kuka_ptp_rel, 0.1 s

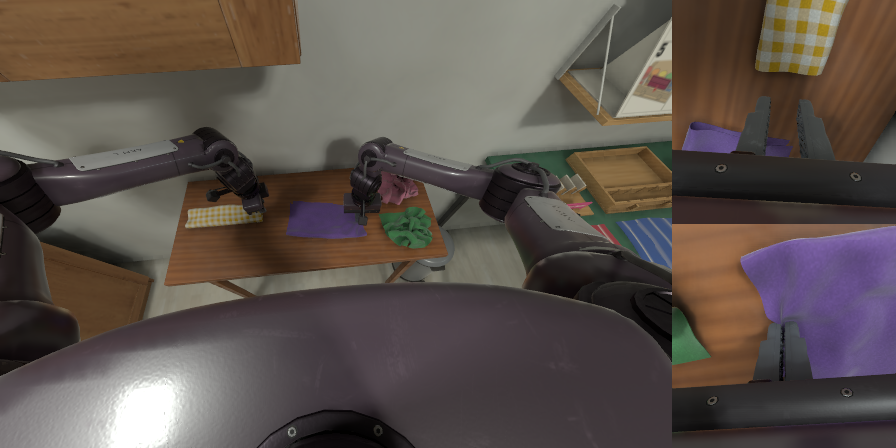R joints 59 28 -83 78 -75 -25 140, 476 -123 774, 0 0 -100, 9 100 0, 2. L joints 81 40 -107 90 -61 -15 59, 523 197 832, 18 0 -98, 97 18 17, 23. Torso joints 765. Base. Head -6 63. Camera 118 -6 1455, 45 -5 -89, -10 -99 0

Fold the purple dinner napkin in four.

R: PTP_REL {A1 0.00, A2 -0.06, A3 -0.02, A4 0.01, A5 -0.04, A6 -0.08, A7 0.11}
R: GRIP(3.5)
